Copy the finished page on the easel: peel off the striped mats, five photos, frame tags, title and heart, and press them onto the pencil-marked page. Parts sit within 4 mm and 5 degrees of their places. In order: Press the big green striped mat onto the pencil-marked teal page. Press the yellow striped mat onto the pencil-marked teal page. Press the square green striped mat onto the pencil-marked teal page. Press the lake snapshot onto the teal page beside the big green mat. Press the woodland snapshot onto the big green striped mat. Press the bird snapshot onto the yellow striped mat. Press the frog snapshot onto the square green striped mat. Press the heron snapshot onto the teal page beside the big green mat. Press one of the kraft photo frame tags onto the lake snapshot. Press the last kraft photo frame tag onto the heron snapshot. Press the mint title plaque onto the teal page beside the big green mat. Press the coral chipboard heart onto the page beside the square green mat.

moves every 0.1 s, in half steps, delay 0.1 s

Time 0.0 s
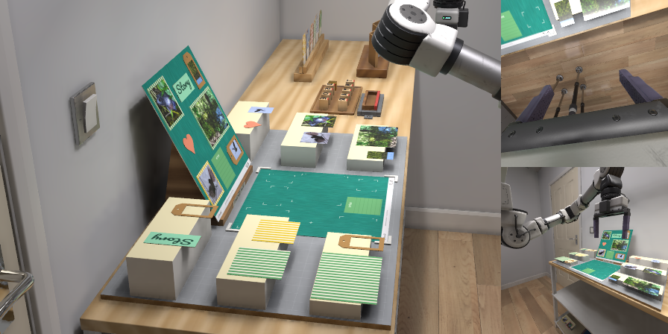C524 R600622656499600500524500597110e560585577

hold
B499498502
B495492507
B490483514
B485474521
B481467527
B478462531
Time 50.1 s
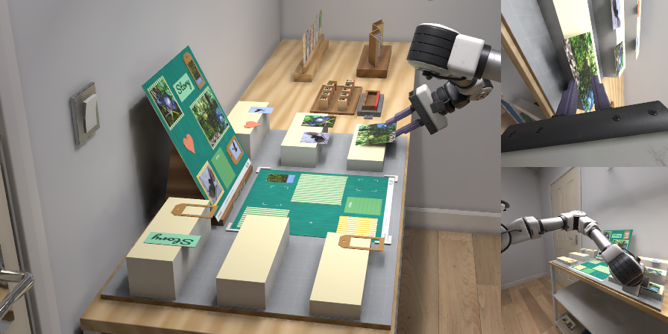C524 R576670685417554517448416511023e582599605

R489466502
R493482501
hold
R500500500
R500500500500500500476
hold
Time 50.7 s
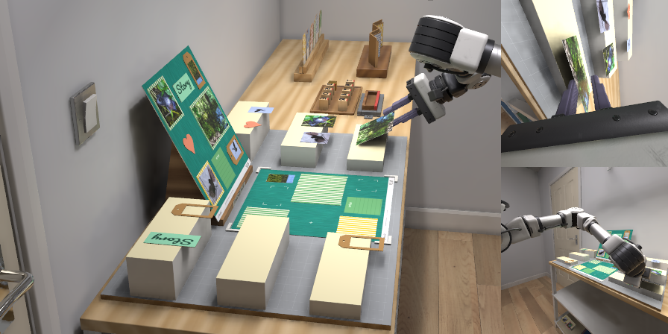C524 R574665685417554517448416511023e582596604

hold
hold
hold
hold
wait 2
R491482481499500496500
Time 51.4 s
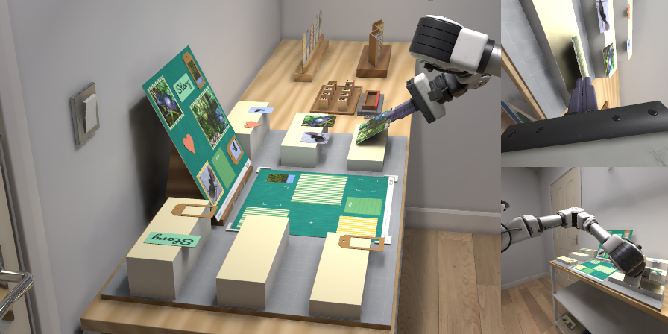C524 R574665685417554517448416511000e582596604

R477466461499500490500
R463456436498500486500e488478399
R453460423498500483500e486496376
R446468416496500481500e493498370
R442476414496500481500e505496373
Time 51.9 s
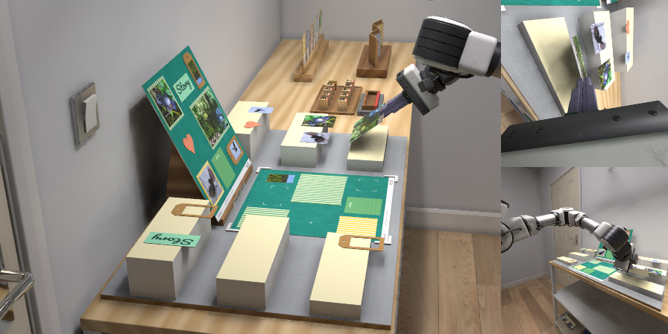C524 R565657670425564516438423513000e580592579

R442482414496500481500e506520374
R441484413496500481500e511528380
R438486413496500481500e521518390
R438486413496500481500
R439490414496500481500
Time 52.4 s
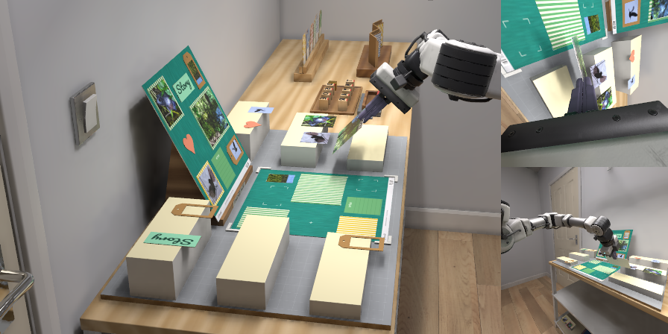C524 R551653649436576514426435516000e584596551

R439496417495500483500
R436508426496500484500
R434522435496500484500
R435538451496500487500
R438548465497500491500
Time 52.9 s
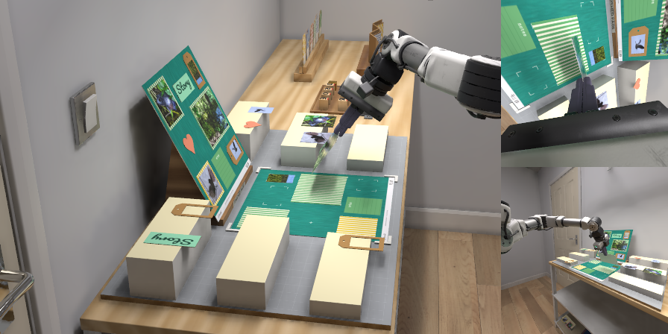C524 R535656631448585511417447518000e589599537

R446550477499500496500
R457540483499500496500
R476524492
hold
hold
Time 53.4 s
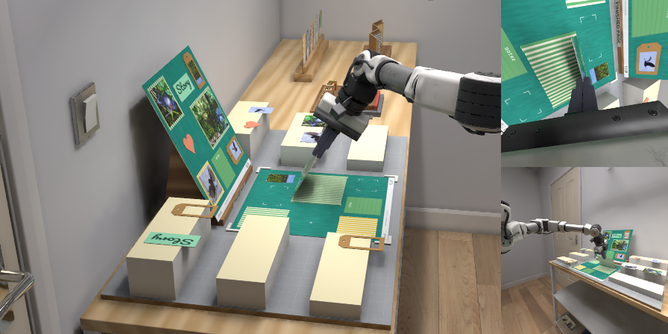C524 R525664627451586511416450519000e588604537

hold
R500508500500498500500
R501516499500498500540
R501514499500498500540
R499506499500500500540
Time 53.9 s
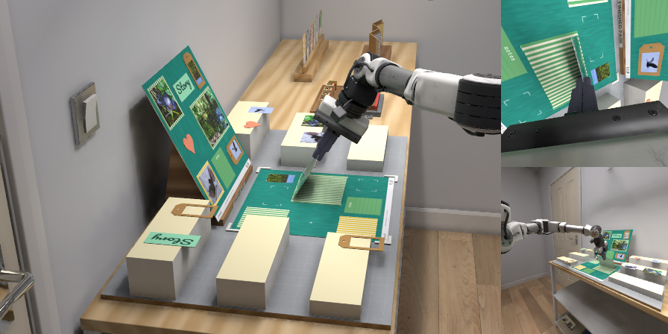C524 R526666627450586510416449518003e588605537

R499502499500500500540
R500500500500500500540
R500498500500500500534
hold
R500500500
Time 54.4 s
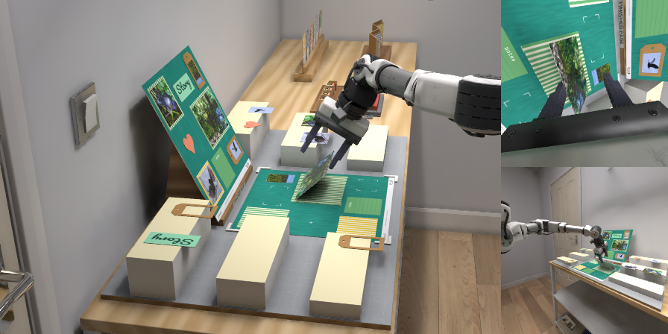C524 R526666627450586510416449518066e588605537

R501502501
R507512499497500491500
R511522498496500481500
R516532496494500473500
R516536496494500467500
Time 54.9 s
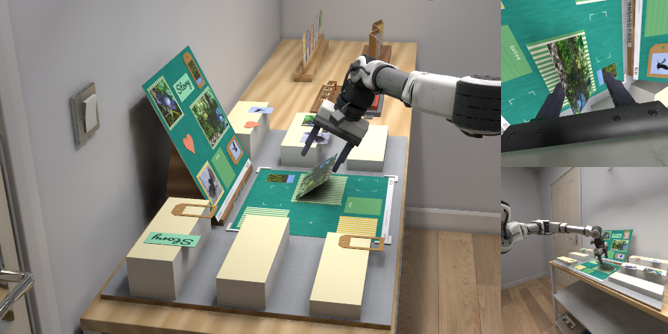C524 R527670627460591508411459519066e587607539

R514536498491500464500
R510534499491500464500
R507530499493500466500
R506526497493500466500
R506520497495500472500
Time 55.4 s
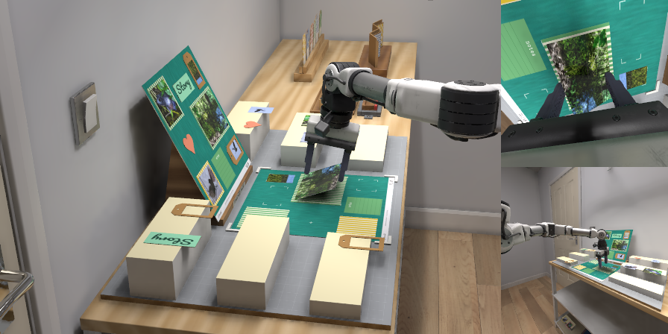C524 R530677626489599502403489520066e582611547

R506516500497500479500
R501508499498500489500
hold
hold
hold
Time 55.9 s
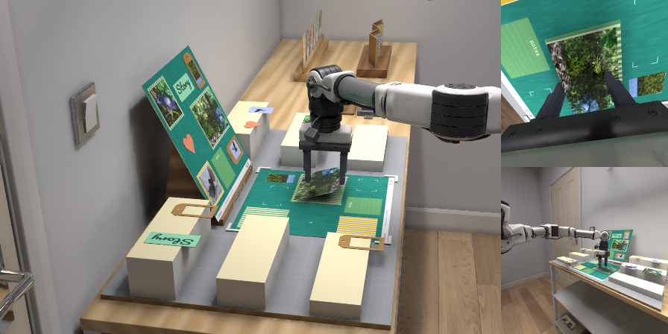C524 R530679626499600500402499521066e581613551

R501504499500498500500
R504510499499498499500
R504514499
R504514499499500496500
R504512499499500496500
R504510499497500494504
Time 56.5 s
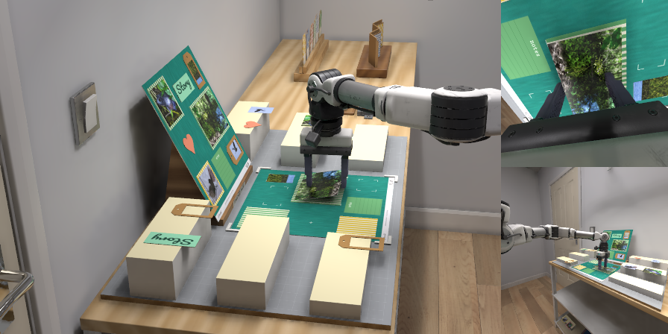C524 R531682626501600499402502520066e581615551

R504506499499500496500
R504506499
R503508500
R503510500
R501510501
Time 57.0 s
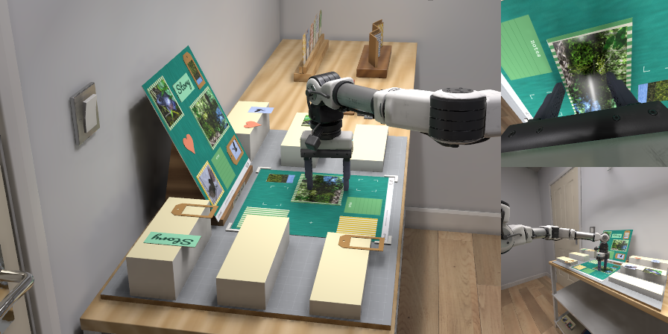C524 R532683626503600498402503520070e580615552

hold
hold
R501496499
R501482501
R504472516503500506500
R504468534505500517460
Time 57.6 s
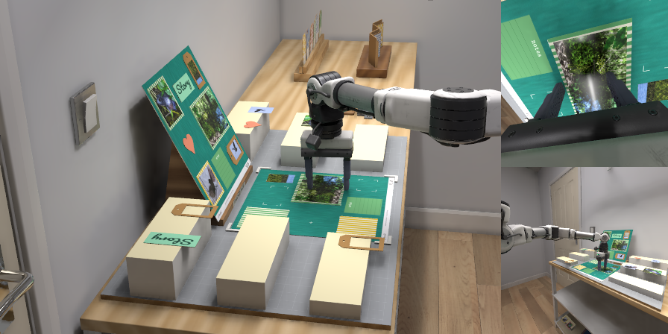C524 R532682626503600498402503520070e581614551

R507468548506500527460
R505466555506500533460
R506464560507502534500
R508464561507502534460
R508464561509500536471
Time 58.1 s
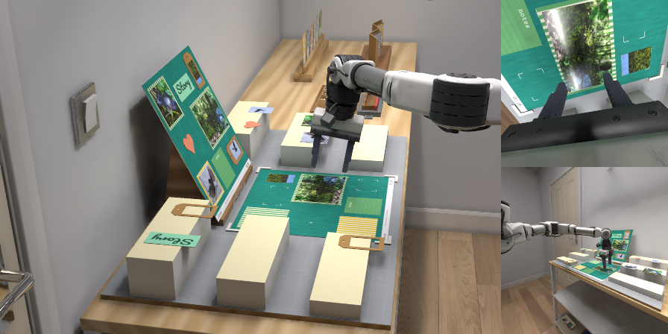C524 R534673638478597504405478520046e581607553

R509466560509500536500
R509464560509500536500e496480525
R508464561507500534500e495484532
R508464561507500537500
R509468560507502537500
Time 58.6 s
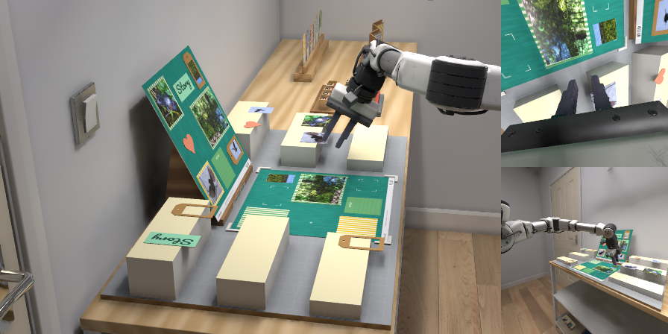C524 R536664654450586510416449517024e580601560

R511472558509502536500
R509480557507500534500
R508494547506500527500
R506504536505500520500
R504506519502500511500
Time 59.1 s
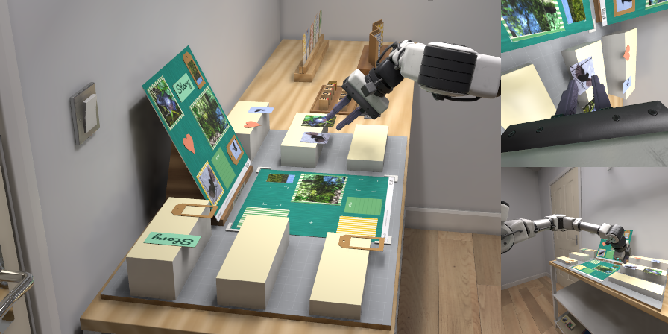C524 R538659667428568515434426514024e579600570

hold
hold
hold
hold
R496518501503500509500
R491536503502500517500
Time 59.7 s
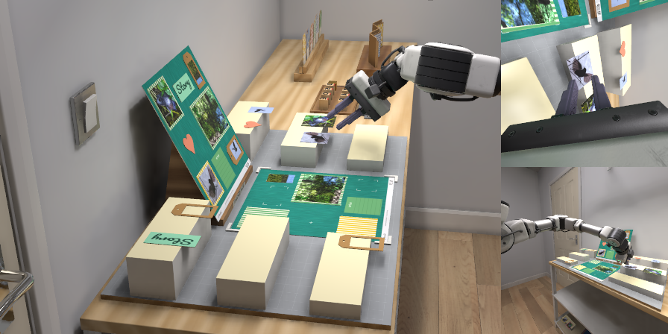C524 R539660669425565516437424513024e578601572

R487550504503500521500
R481546506504500519500
R477536505
R476520506501500504500
R481500504
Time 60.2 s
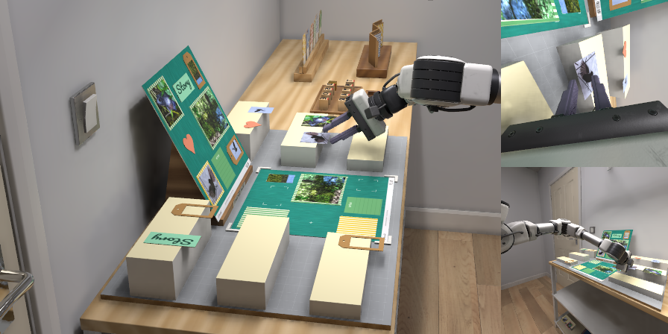C524 R534670670417554517447416511024e577608575

R490486501
R494476500
R494470500
R494468500
R496472501
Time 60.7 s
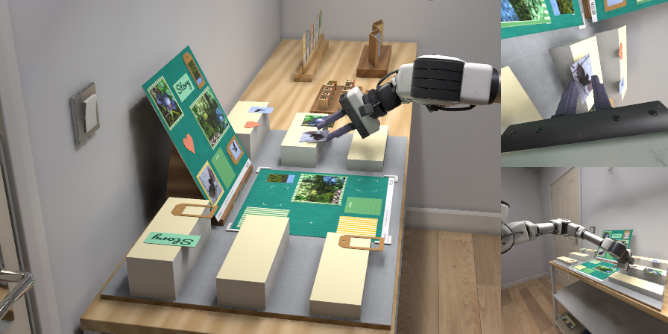C524 R532666670417553517448415511024e577605574

R496484501
hold
hold
R500500500500500500476
hold
hold
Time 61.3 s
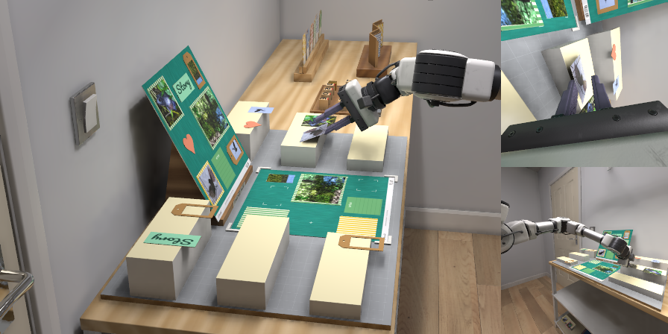C524 R531663671417553517448415511024e577604574

hold
hold
hold
hold
hold
R504484475499500496500
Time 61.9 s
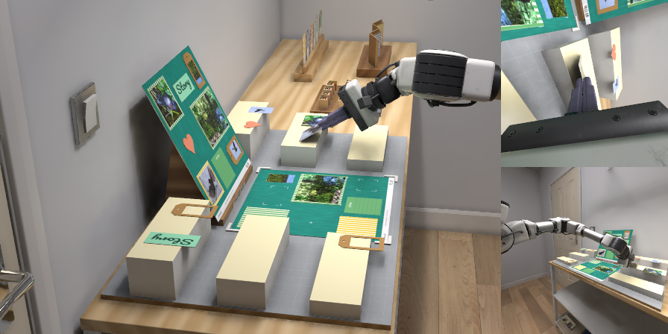C524 R531663671417553517448415511000e577604574

R506468445497500491500
R507464414499500487500
R511478397499500484500
R510498387496500481500e536470392
R511514386495500483500e540478397
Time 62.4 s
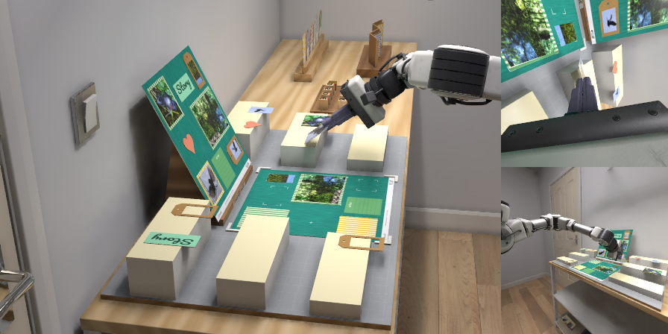C524 R533658650424562516439422513000e583597553

R511526386495500483500e545486401
R513530387496500481500e549494406
R513528387498500483500e556490410
R512528390496500484500e558490416
R512526390496500484500
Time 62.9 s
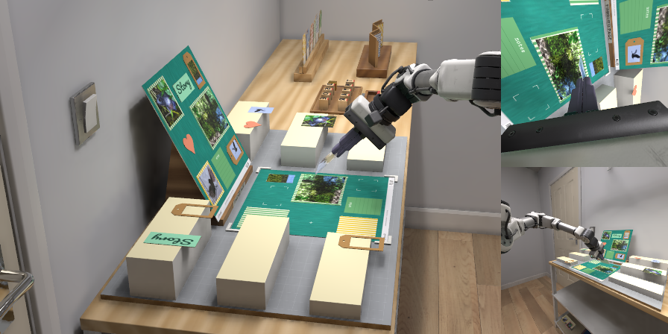C524 R536665621434573514428432516000e596594529

R512522393495500483500
R511518394496500484500e565518423
R511514400496500484500e563524430
R511514403496500484500
R510510406496500484500
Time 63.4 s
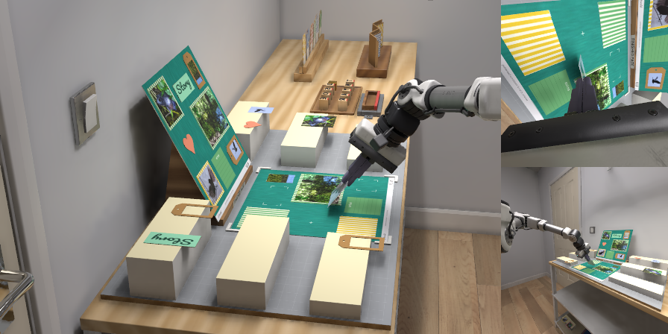C524 R539669595445582512420443518000e612596512

R509508415496500487500
R507506431497500491500
R504506461
R502504485500500497500
hold
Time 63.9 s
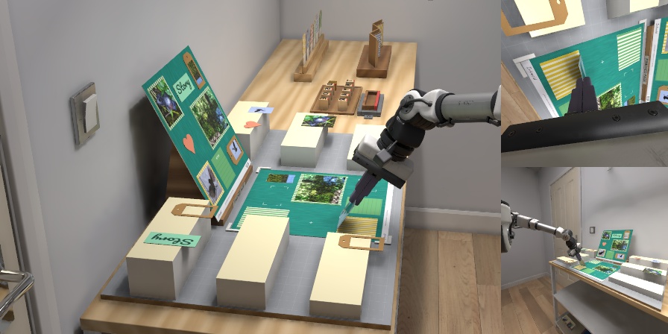C524 R541671581450586510416449519000e622594506

hold
hold
R500506500499498499500
R499512501497498500540
R499512501497498500540
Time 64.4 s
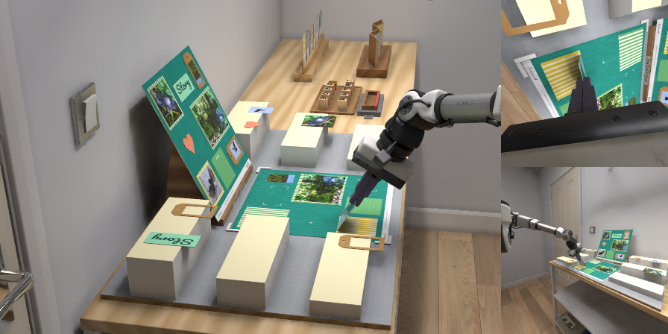C524 R541672581451587509415450518000e621594506

R500506500500500500540
R501500499500500500540
R499500499500500500540
R500500500500500500529
R500500500
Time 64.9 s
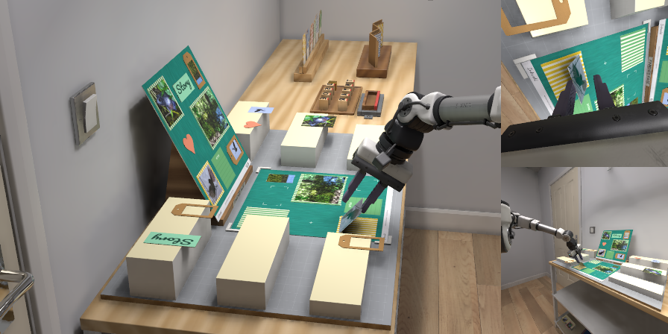C524 R541673581451587509415450518045e620595506

hold
R500500500499500499500
R503506500497500491500
R507512499496500481500
R509518497494500473500
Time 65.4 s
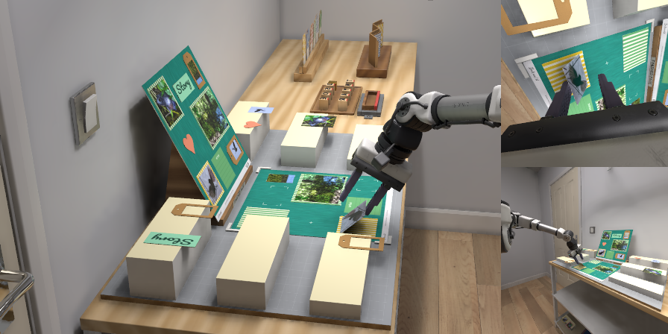C524 R541674581456589508413455519045e619594507

R509520497491500467500
R509522497491500464500
R507520499491500464500
R506518497493500466500
R504514499493500466500
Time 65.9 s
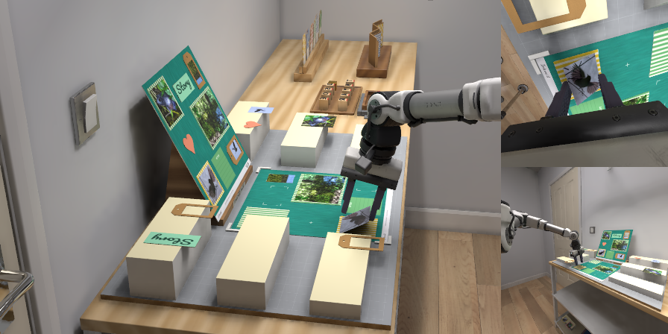C524 R543678581484599501404484521045e610594514

R504512499495498472500
R503508500497498479500
R503504500498500489500
hold
R500500500
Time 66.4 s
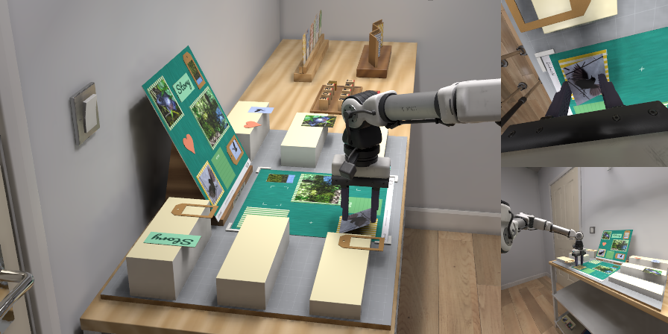C524 R544680581500600498402500521045e604597519

hold
hold
hold
R503504500499502499500
R504510499
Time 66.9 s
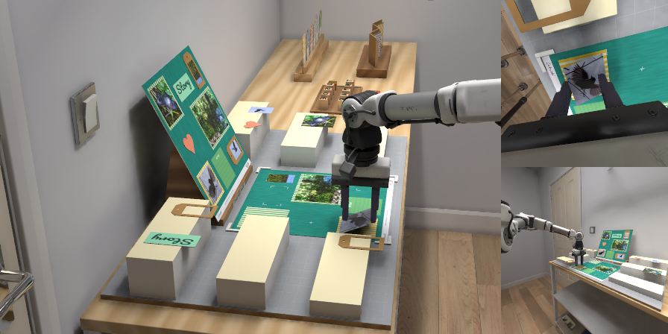C524 R544680581500600498402500521045e604597519

R506514500499502496500
R506514500499500493500
R506512500499500493500
R504508499499500493504
R506506497499500493500
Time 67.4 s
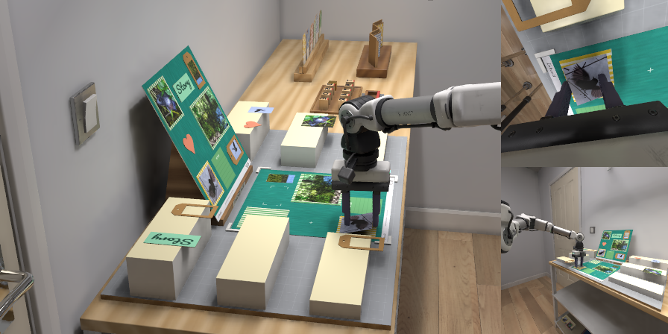C524 R545683580504600497403505522045e603598519

R504504499
R503508500
R501510499
R500510500
hold
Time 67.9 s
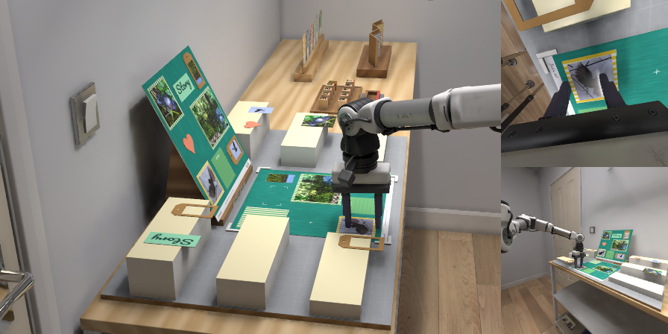C524 R546684580506600497403506522049e602599520

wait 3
R500496500
R500484506
R499476531501500504500
R499474561502500514475
R500474591505500520500
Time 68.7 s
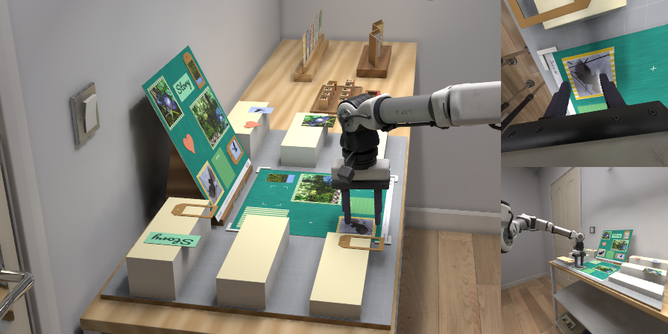C524 R546681584504600498402504522049e601597521

R498474606505500523500
R497474615506500524500
R499476616508500526500
R499474616508500526500e464508547
R499474616506500527500e461514552
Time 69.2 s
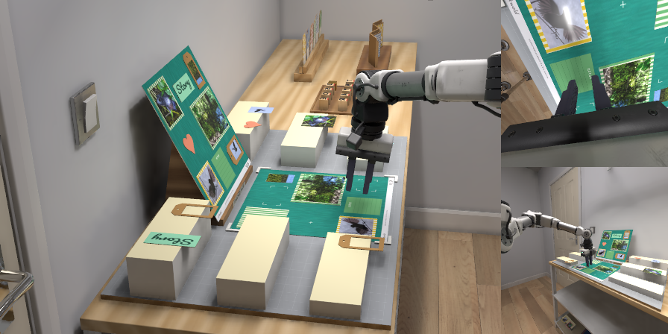C524 R545674611483599502404483521024e594593533

R499476616506500527500
R499476616506500527500
R499476616508500526500
R497476615508500526500
R497476615506500527500e467512588
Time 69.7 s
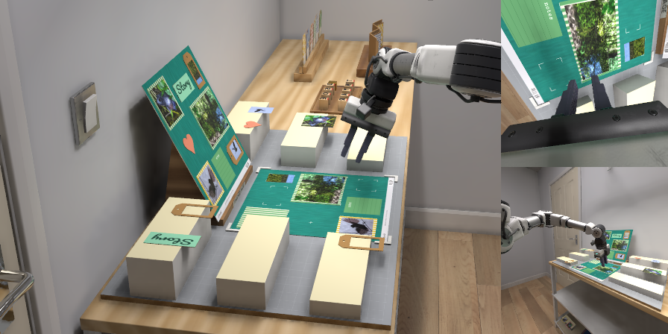C524 R545668640461592508410461520024e585592552

R500474615505500526500e467526588
R500476615506500524500
R499474613506500527500
R499476613506500527500
R500480612506500527500
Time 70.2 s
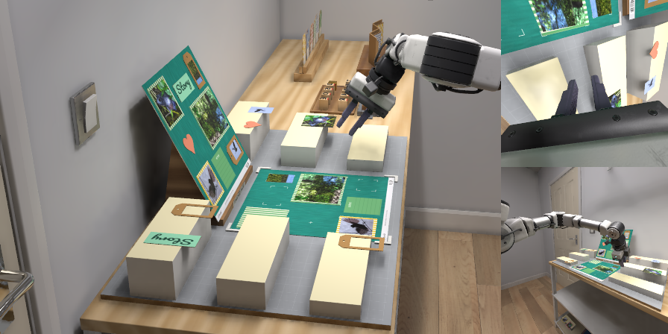C524 R545662669442580512422440517024e579595576

R500488606506500524500
R501496600505502523500
R500502585505502520500
R500506568504500516500
R500504538503500509500
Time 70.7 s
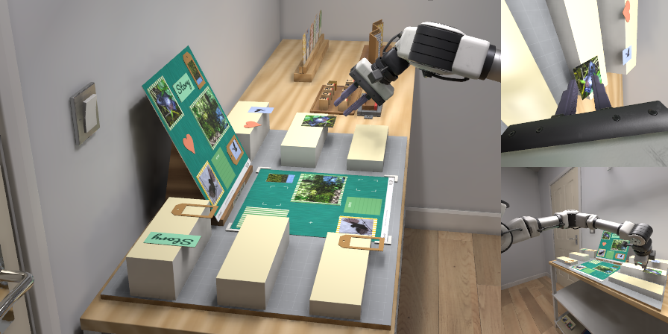C524 R545660694427567516435426514024e580598599

R499502514501500504500
hold
hold
hold
R496520501503500509500
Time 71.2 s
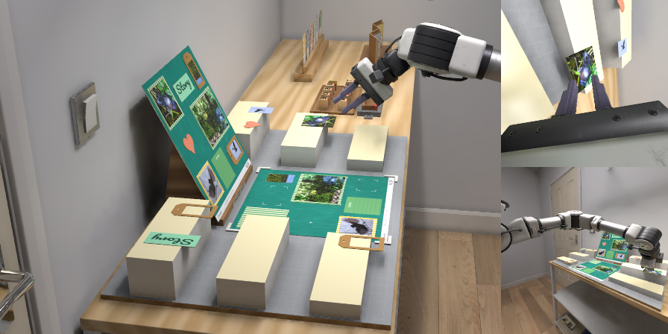C524 R545660697425565516437424514024e581599601

R491538503504500516500
R484550504504500519500
R480544505504500519500
R474534505
R474520505
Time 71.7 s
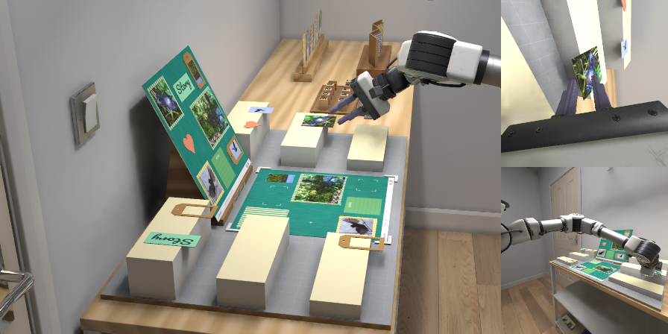C524 R542669698418554518447416511024e580605604

R480500505
R490484504
R494470503
R493460501
R494458500
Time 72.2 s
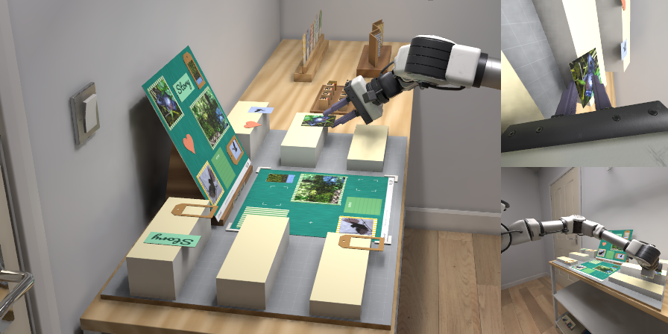C524 R538666699417554518448416511024e580604604

R493466501
R493478501
hold
hold
R500500500500500500476
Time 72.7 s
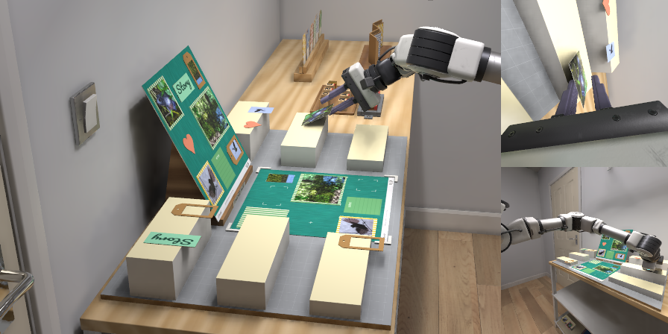C524 R537661699418554518447416511024e581601603

hold
R500500500
hold
hold
hold
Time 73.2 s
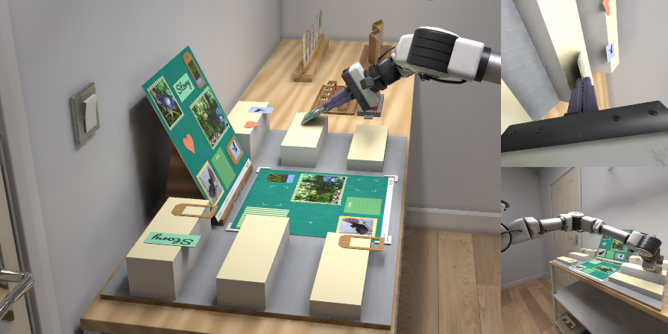C524 R537661699418554518447416511000e581601603

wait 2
R489482477500500497500
R479462451497500494500
R467446424497500491500
R463448414498500489500
R458464402499500487500
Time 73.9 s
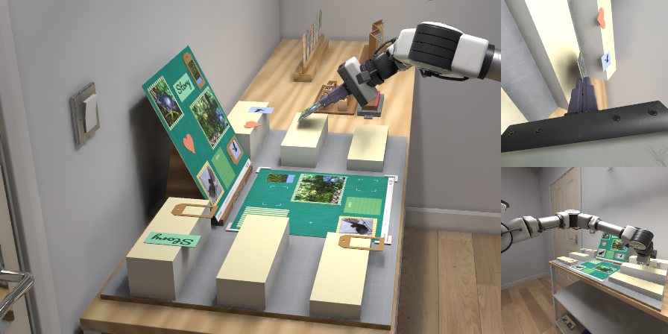C524 R532653688420557517444418512000e580594589

R457484395498500486500e497502394
R456504391496500487500e498518392
R454518392498500486500
R454524392498500486500
R457524392498500486500
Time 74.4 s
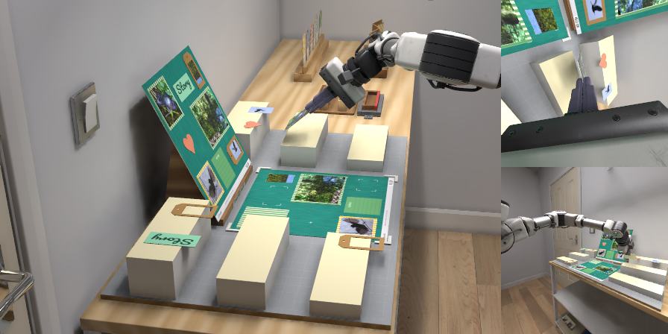C524 R521652662427567516435426514000e581595563

R457522392496498487500
R456522394496498487500
R454522392496500487500
R456524391498500486500
R456524391498500486500
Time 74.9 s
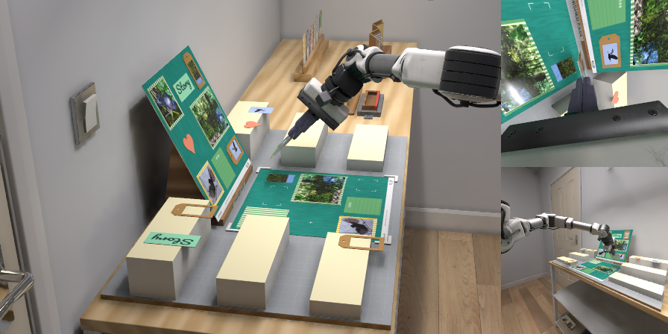C524 R510658635436575513427434516000e586597545

R458524394496500487500
R457522395496500487500
R458522397496500487500
R460522401498500489500
R462522407498500489500
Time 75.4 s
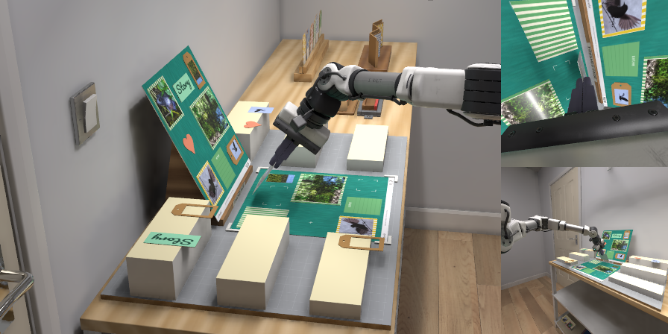C524 R499664609445583511419444518000e591601534

R468516418497500491500
R475512435499500493500
R486508464499500496500
hold
hold
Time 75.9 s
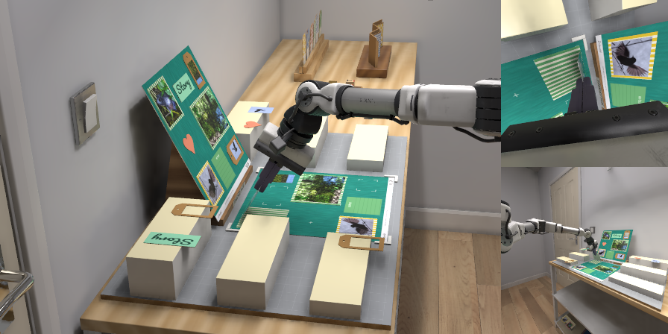C524 R493667593450586511416449518000e592605531

R500500500
hold
R500504500
R500510500
R499510501499500499540
R500506500499500499540
